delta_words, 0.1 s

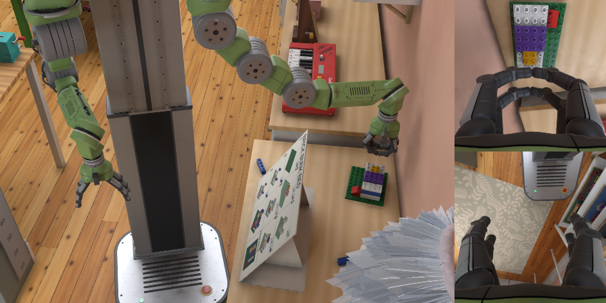R -404 1234 1135, 0 100 -1, 99 1 17, 126, tips 18 -74 147, 18 74 147, -18 74 147, -18 -74 147. L 487 1267 1351, -1 100 0, -95 -1 31, 0, tips 19 8 130, 18 -4 130, -18 -6 131, -18 6 131. Base. Camera 2109, -1 68 73, 100 2 0

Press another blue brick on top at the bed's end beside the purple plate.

R right 0 tipaway 0t500500500r500500500 L near 1t500499499i500501499m500503498r500497498 B500500500
